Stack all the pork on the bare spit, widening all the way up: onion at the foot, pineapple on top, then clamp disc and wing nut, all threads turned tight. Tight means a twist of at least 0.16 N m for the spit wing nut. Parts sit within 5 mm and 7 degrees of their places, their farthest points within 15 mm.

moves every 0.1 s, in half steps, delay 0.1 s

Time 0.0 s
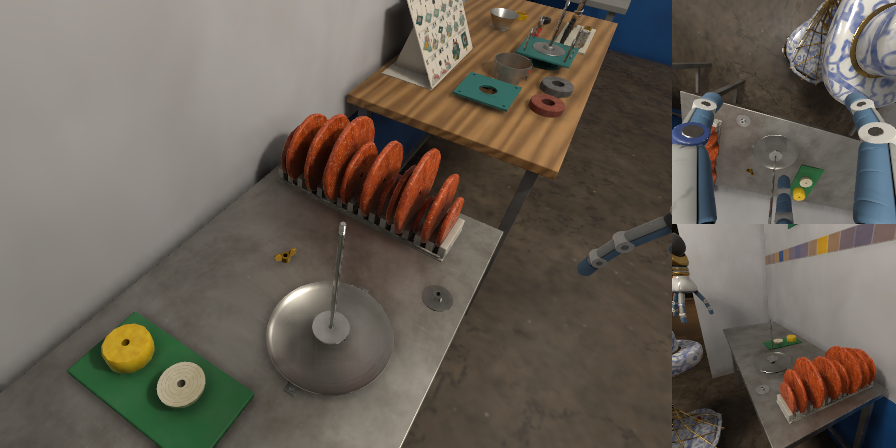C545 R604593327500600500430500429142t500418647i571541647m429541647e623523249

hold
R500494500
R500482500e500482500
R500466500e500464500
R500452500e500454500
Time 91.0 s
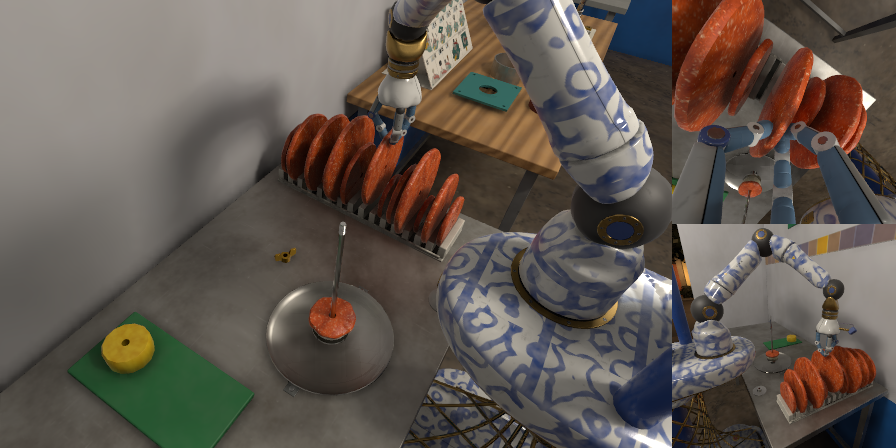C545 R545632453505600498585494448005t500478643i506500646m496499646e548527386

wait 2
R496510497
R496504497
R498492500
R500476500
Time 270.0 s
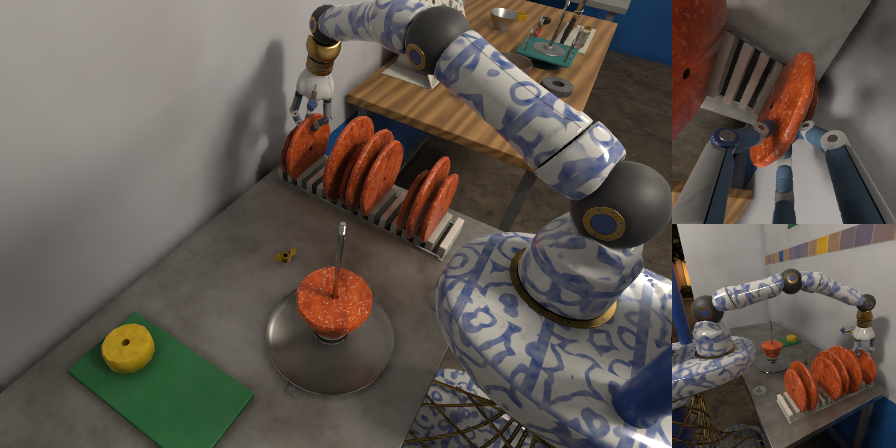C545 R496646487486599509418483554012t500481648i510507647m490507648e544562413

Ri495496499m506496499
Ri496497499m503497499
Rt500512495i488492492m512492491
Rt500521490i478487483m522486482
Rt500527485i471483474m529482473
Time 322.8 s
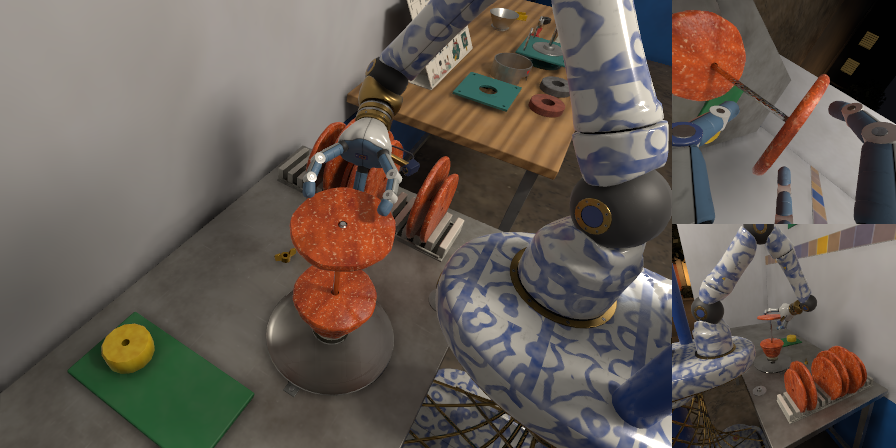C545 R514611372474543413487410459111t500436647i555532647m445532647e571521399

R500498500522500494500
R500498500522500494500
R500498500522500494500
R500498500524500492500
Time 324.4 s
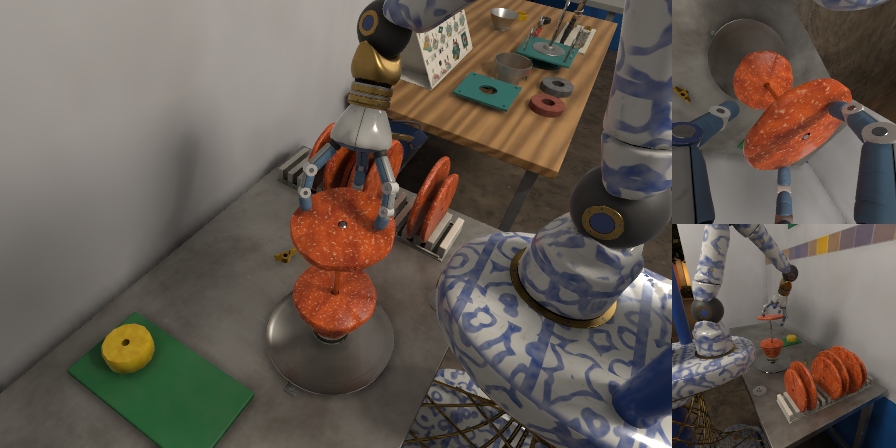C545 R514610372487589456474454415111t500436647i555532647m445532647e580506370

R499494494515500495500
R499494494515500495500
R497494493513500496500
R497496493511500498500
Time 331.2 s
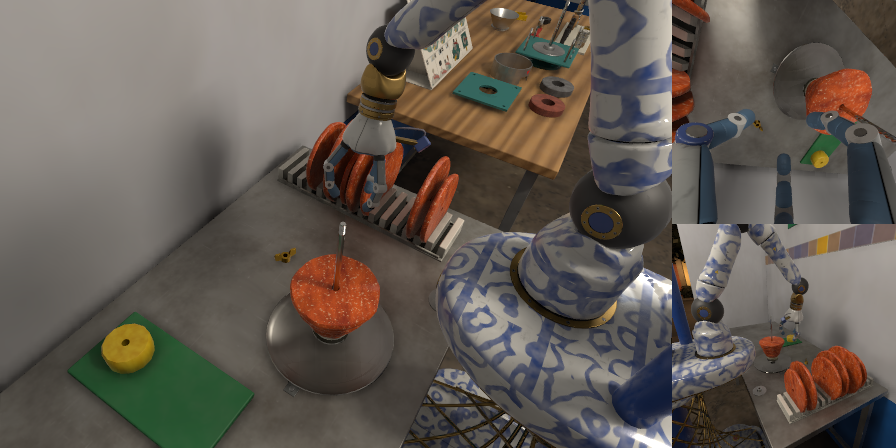C545 R522627403488596476441474424062t500456647i531518646m468518647e574510380

R514460584504548491500t500512500i490495500m511494500
R512464582504550491500t500512500i496498500m505497500
R513468580504550491500t500511500i496498500m505497500
R513474580504550489500t500504499i494496498m506496498
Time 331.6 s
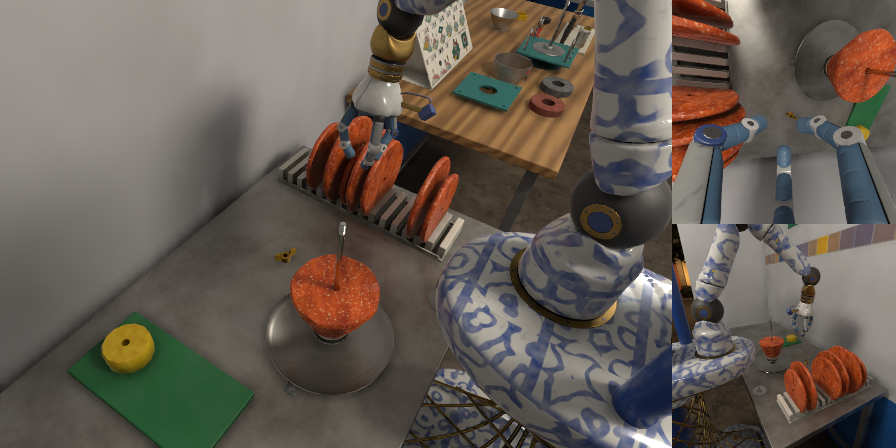C545 R525619420487598483416480449035t500472647i521512647m479512647e576510381

R513476580506552489500t500512495i481489491m519489491
R512482574506550491500t500503499i497498499m503498499
R513488570504550491500t500510496i492495495m509495495
R513496568504550491500t500496503i509505505m491506505
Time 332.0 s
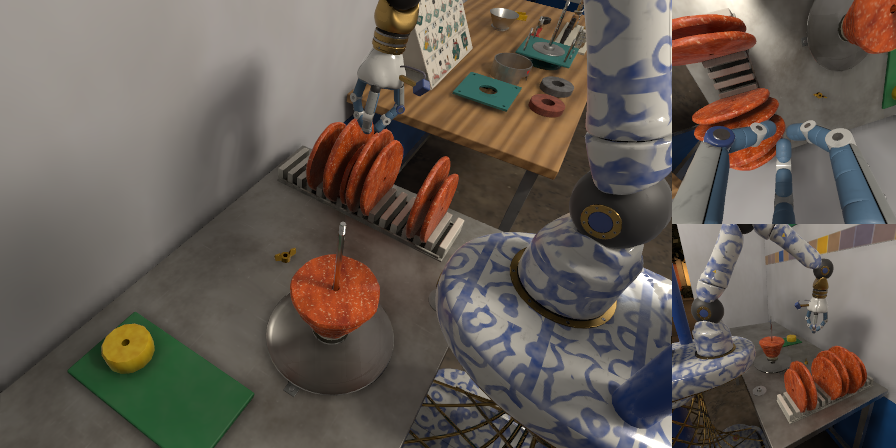C545 R528614437489599490402488483009t500483644i509505642m491505642e574512384

R514504566506550491500
R514514562506550491500
R515522556504550491500m496502501
R515532546504548491500
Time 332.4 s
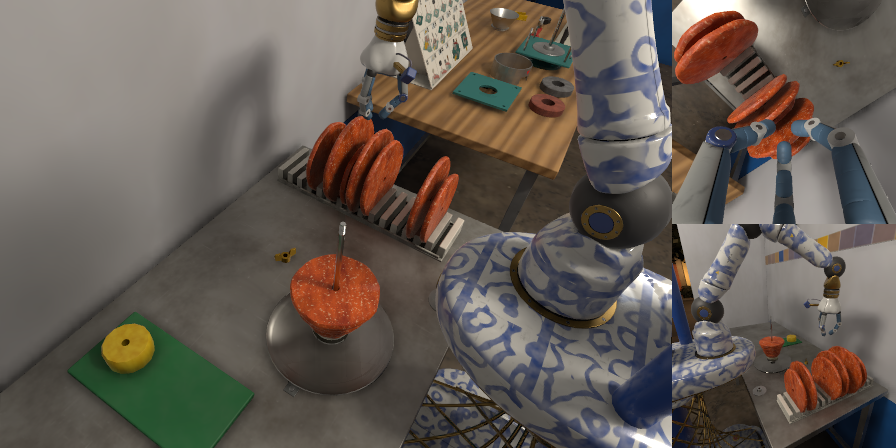C545 R531614451494600496402494519023t500479646i517509646m483510647e569516389

R514536533506544491500
R510534522505536493500
R507530514503526494500
R505520507502514498500
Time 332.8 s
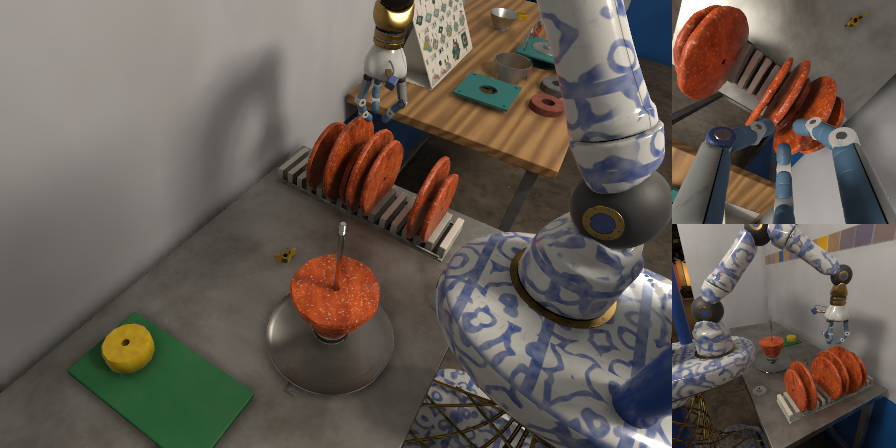C545 R534621458499600499413500549025t500479647i518510647m482510646e564521393

R504512503500506500500
R500504500500502500500
hold
R500500500
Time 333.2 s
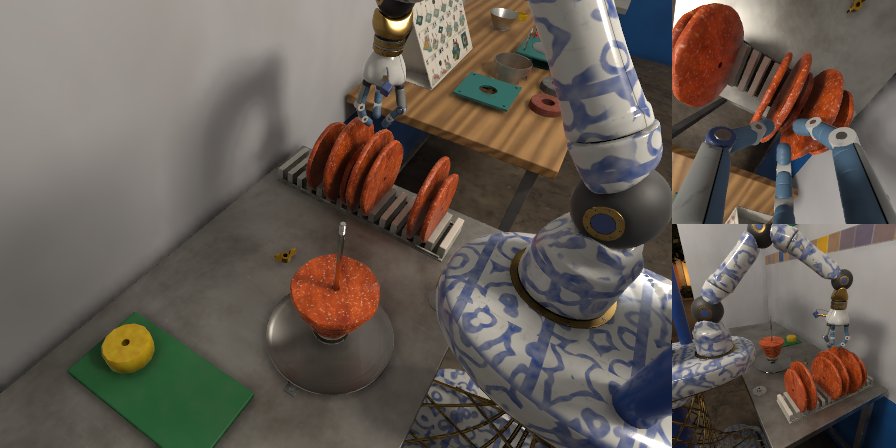C545 R534624460500600500416500555026t500479647i518510647m482510646e563522395

hold
hold
hold
R500504500
R502510502
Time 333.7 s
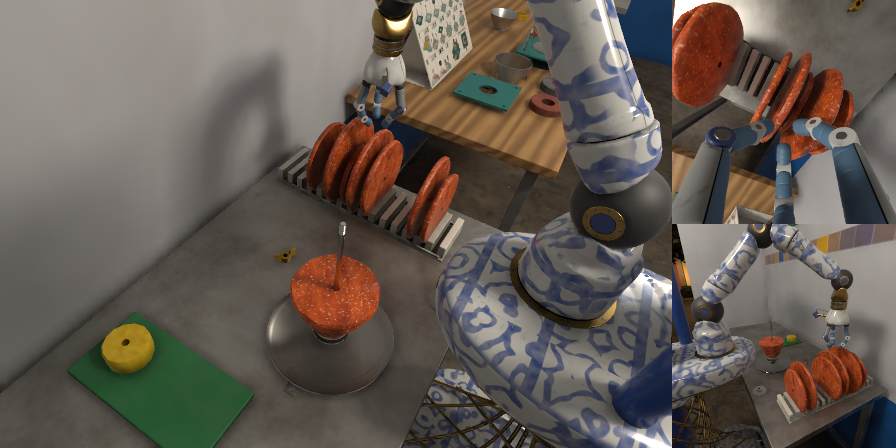C545 R534624460500600500416500555026t500479647i518510647m482510646e563522395

R502520502
R501530504
R502540502
R502546502
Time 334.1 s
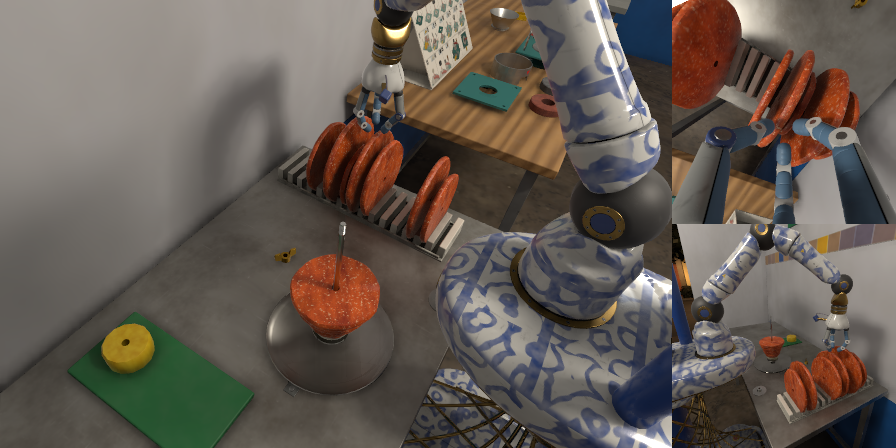C545 R535629460500600500416500555026t500479647i518510647m482510646e562524396

R502544500
R500540500
R500530498
R500520498
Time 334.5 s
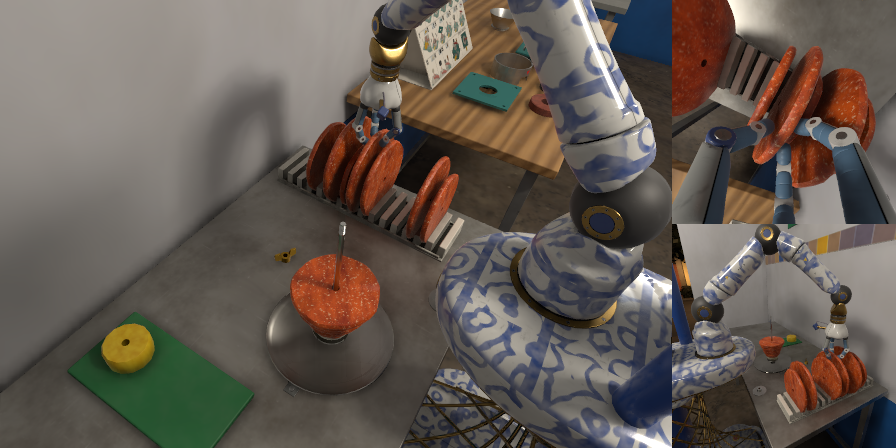C545 R535638460500600500416500555026t500479647i518510647m482510646e560527399

R500512500
hold
hold
Rt500503500i497499500m502499500
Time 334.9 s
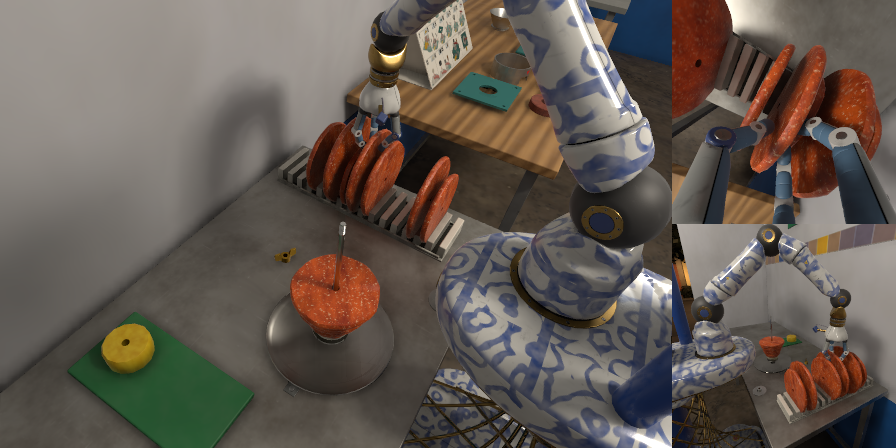C545 R535640460500600500416500555025t500479647i518510647m482510646e559529400

Rt500505500i495497500m504498500
Rt500505500
Rt500505500i495497500m504498500
Rt500500499i495497500m504497500
Rt500500499i494496499m502499500
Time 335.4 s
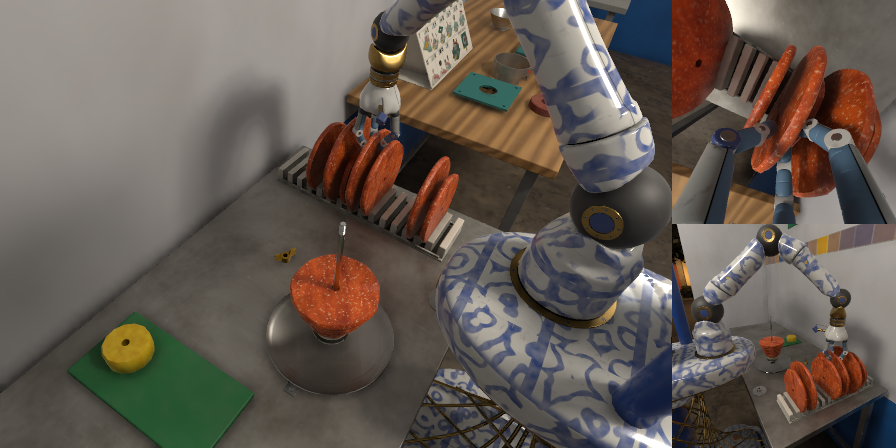C545 R535640460500600500416500555018t500483647i514508647m485509647e559529400

Ri494496499m499500500
Ri494496499
Ri498498499m501499500
Rt500510496i488492492m513492494
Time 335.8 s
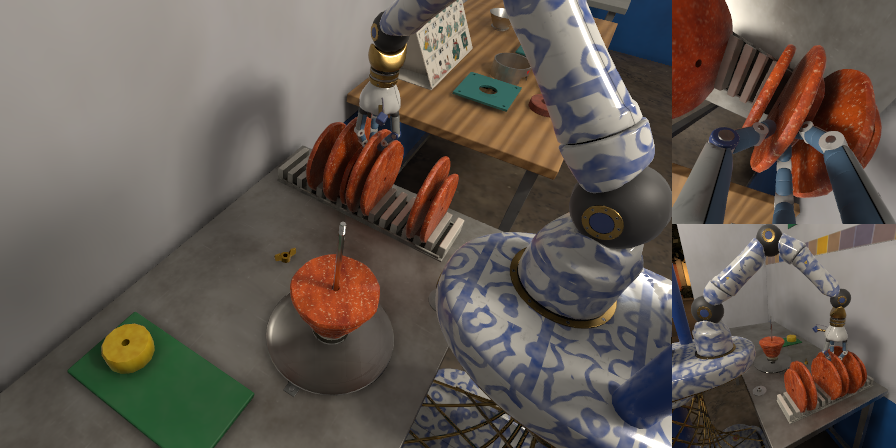C545 R535640460500600500416500555015t500481647i510507648m486508647e559529400

Rt500519490i478486483m524486485
Rt500525485i472482475m528484478
Rt500525485i477483479m522485482
Ri477482480
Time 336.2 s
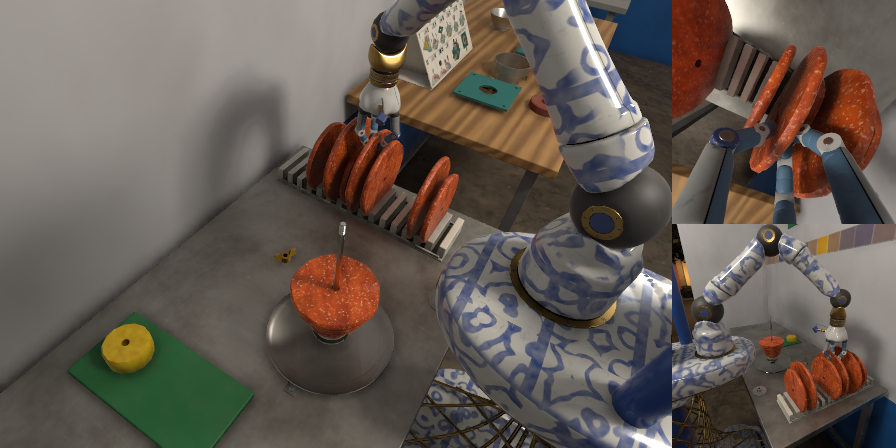C545 R535641460500600500416500555005t500484646i504505645m493505644e559529400

Rt500524486i478482480m523485481
hold
hold
hold
hold
Ri479481481
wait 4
R500496498
Ri480480481
hold
hold
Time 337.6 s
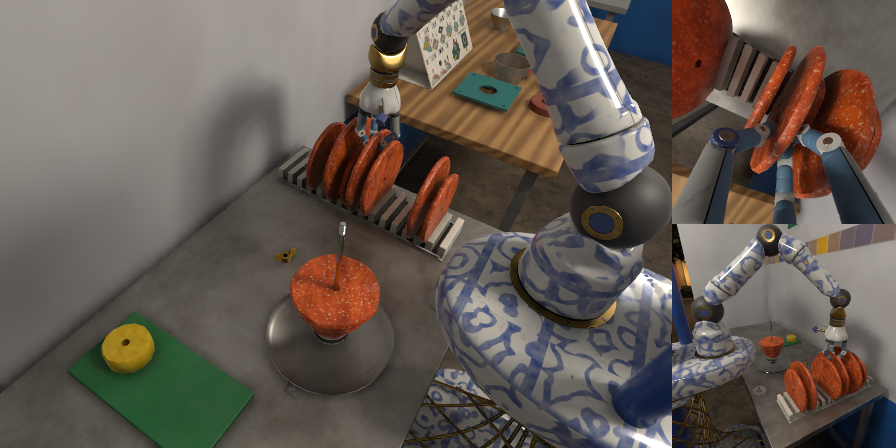C545 R535640460500600500416500555005t500484646i505505645m494505644e559529400

R500492500
R500484500
R500474500
R500464500t499524486i481480481
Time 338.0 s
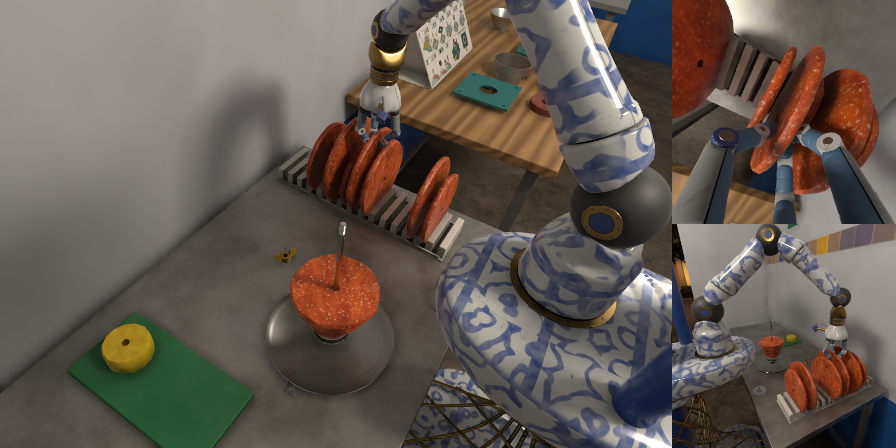C545 R535639460500600500416500555005t500484646i505505645m494505644e559528400

R500446500
R500434500e509478475
R500418498
R500404500
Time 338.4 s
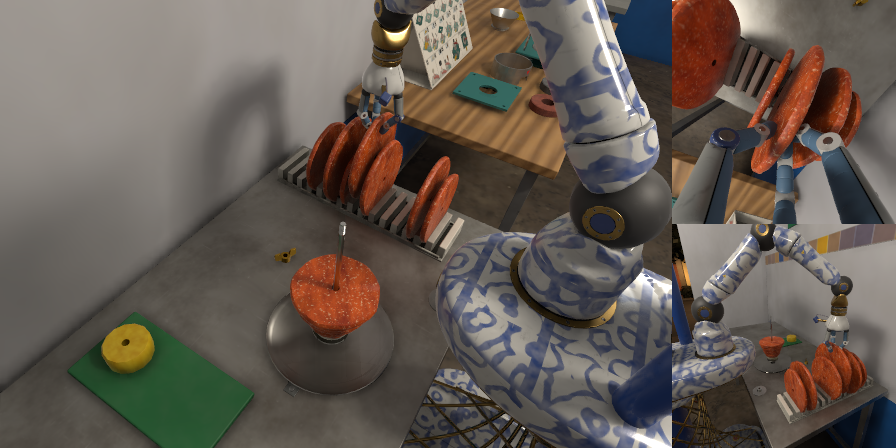C545 R535628460500600500416500555005t500483646i505505645m494505644e561524396

R502386500t499525485i481479481
R502378500
R502376498
R505380495
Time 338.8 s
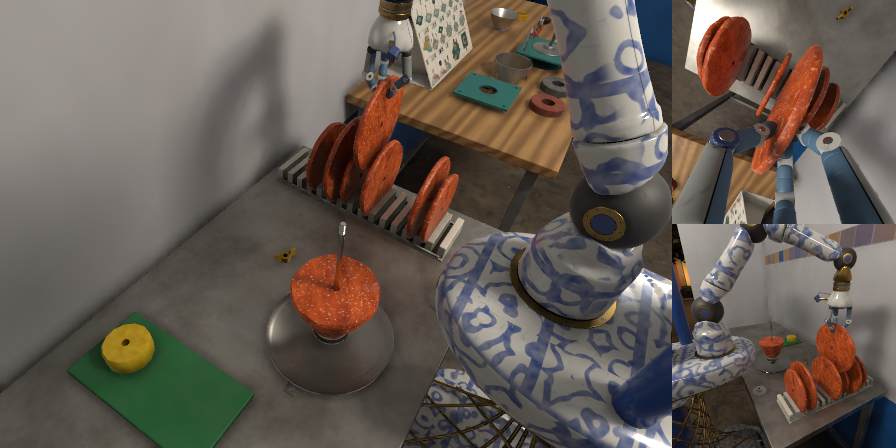C545 R535604460500600500416500555004t500483646i505504645m494505644e566518390

R518394489500500500500
R530416481502500502500t499525485i482479482
R544454474503500505500
R553492470
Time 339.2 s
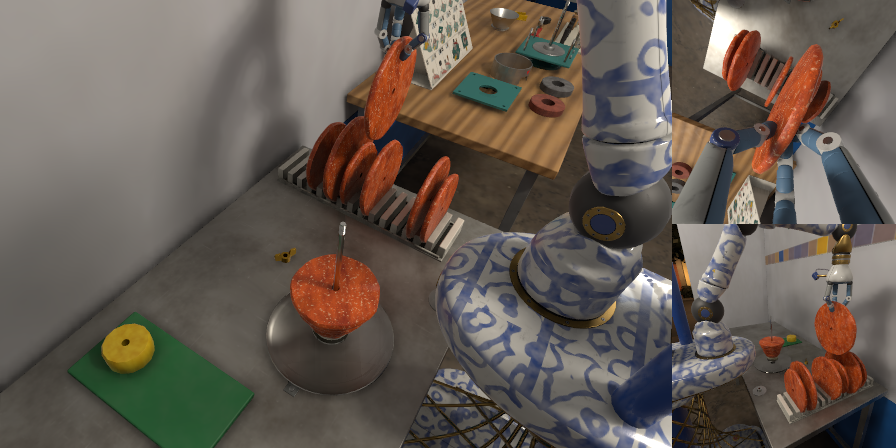C545 R539585457498600501416498555004t500483646i505504645m495505644e572513384

R553534470502500502500
R544564474502500502500
R535586478502500502500
R528596483502500502500
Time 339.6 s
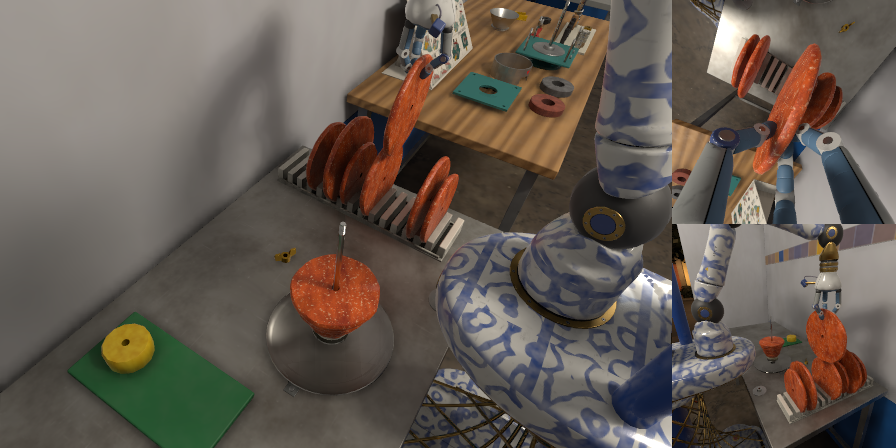C545 R549594452496600503416495555004t500483646i506504645m495505644e580508378

R523600486t499525485i483479482
R519598487
R514584491500500502500
R511566494
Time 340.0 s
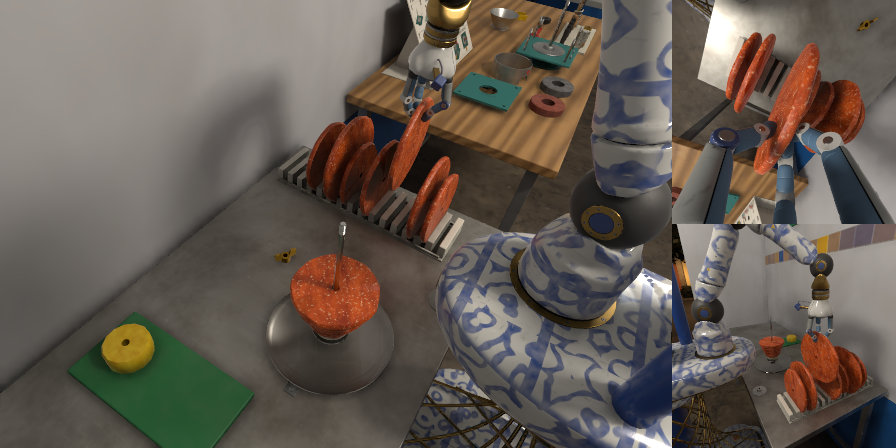C545 R553615449495600503416494555004t500483646i506504645m495505643e579509380

R507540495
R503518496t499525485i482479483m520485482
R500504498
hold
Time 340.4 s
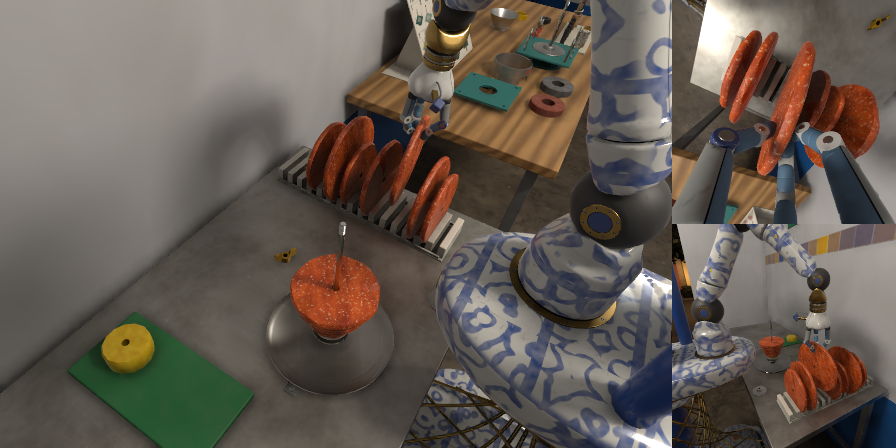C545 R555623448494600503416493555005t500483646i507504646m496505643e577511384

hold
Rt499525485i482480483m518484482
hold
hold
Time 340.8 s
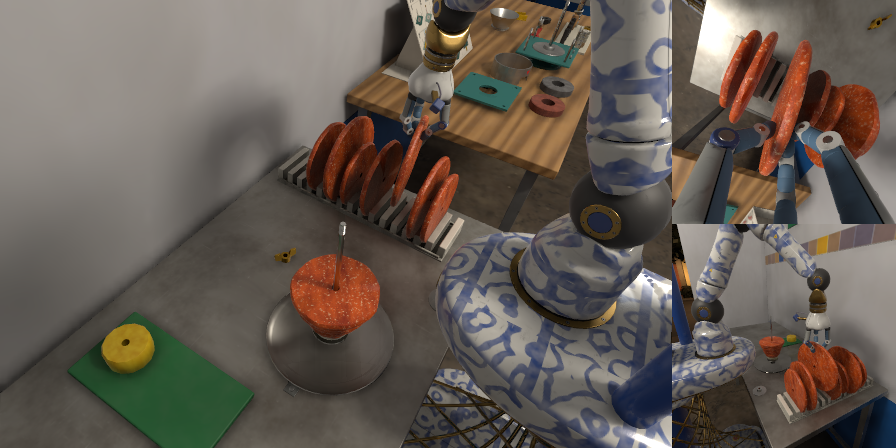C545 R555623448494600503416493555005t500483646i507503646m497505643e577511384

R502504498502506500500
R505512497502512500500t499525485i481481483m517483482
R505522493500518500500
R505528493500522500500
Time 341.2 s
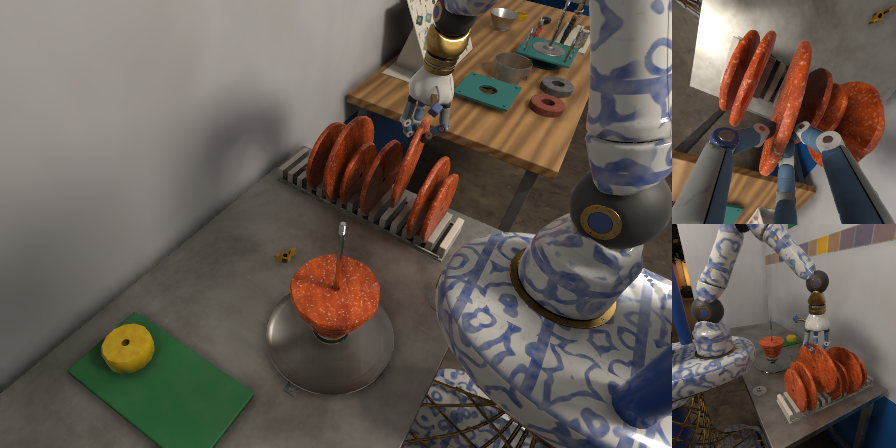C545 R555626448494600505420493559005t500483646i507503646m497505643e576511384

R505526495500518500500
R503520496500512500500
R503512496t499526485i482482484m516482483
R500506498
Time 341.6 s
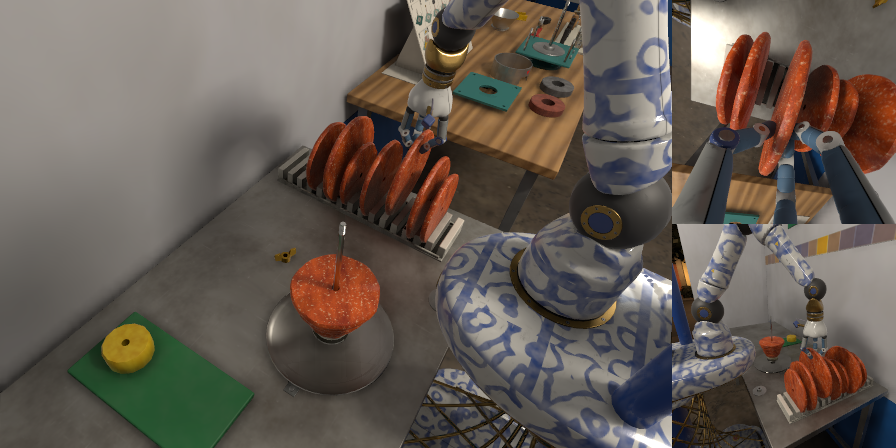C545 R556631447495600505427493568004t500483646i507503646m497505643e574513386

hold
hold
R502502498498500500500
R507502495496500497500
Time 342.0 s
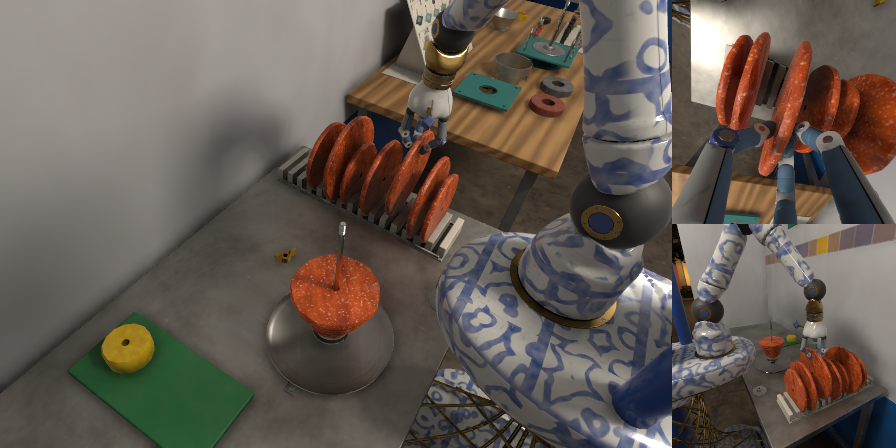C545 R556631447495600505427493568004t500483646i507503646m497505643e574513386

R514502491495500495500i482483485m515481483
R517502487495500493500
R516500489497500495500t499526484i481481483m519486483
R512498492496500497500t499526484i472485476
